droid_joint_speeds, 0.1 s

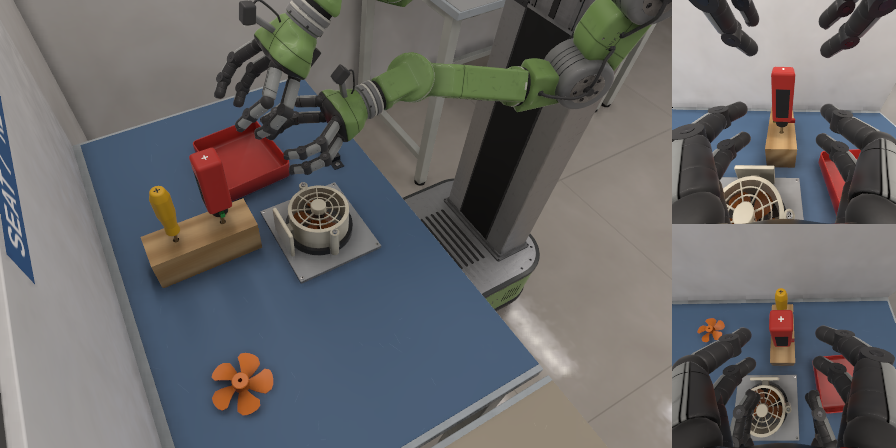R joints -35 16 46 58 6 -97 149, 666 85 286, 70 1 -71, 1 -100 0, 65, tips 18 -41 147, 18 41 147, -18 41 147, -18 -41 147. L joints -21 -18 22 96 -38 -33 144, 610 89 200, 98 -1 -18, -1 -100 0, 75, tips 18 45 147, 18 -46 146, -18 -46 146, -18 45 147. Torso joints 767. Base. Camera 819 655 747, -30 -54 -79, -88 48 1

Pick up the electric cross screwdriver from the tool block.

[0.06, 0.14, -0.26, -0.19, -0.15, 0.39, -0.09, 0.48, 0.000, 0.000, 0.000, 0.000, 0.000, 0.000, 0.000, 0.000, 0.000, 0.000, 0.000, 0.000, 0.00, 0.02, -0.01, -0.02, -0.01, 0.01, 0.01, 0.41, 0.000, 0.000, 0.000, 0.000, 0.000, 0.000, 0.000, 0.000, 0.000, 0.000, 0.000, 0.000, 0.000, 0.000, 0.000, 0.00]
